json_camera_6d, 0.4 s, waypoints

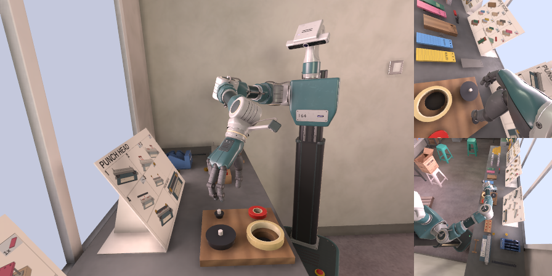R 59 140 572, 6 96 26, -70 23 -68, 67, tips 15 5 124, 24 85 126, 6 88 125, -10 40 66, -21 39 60. Base. Camera 432, -6 -97 -25
{"arm": {"position": [0.059, 0.140, 0.572], "rotation": [0.715, 0.141, -0.685, -0.696, 0.228, -0.680], "gripper": 0.067, "thumb": [0.015, 0.005, 0.124], "index": [0.024, 0.085, 0.126], "middle": [0.006, 0.088, 0.125], "ring": [-0.010, 0.040, 0.066], "little": [-0.021, 0.039, 0.060]}, "base": [0.000, 0.000, 0.000]}

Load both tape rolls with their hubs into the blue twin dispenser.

{"arm": {"position": [0.040, 0.184, 0.557], "rotation": [0.806, 0.104, -0.583, -0.590, 0.234, -0.773], "gripper": 0.033, "thumb": [0.015, 0.023, 0.124], "index": [0.024, 0.069, 0.126], "middle": [0.006, 0.069, 0.125], "ring": [-0.010, 0.041, 0.066], "little": [-0.020, 0.038, 0.060]}, "base": [0.000, 0.000, 0.000]}
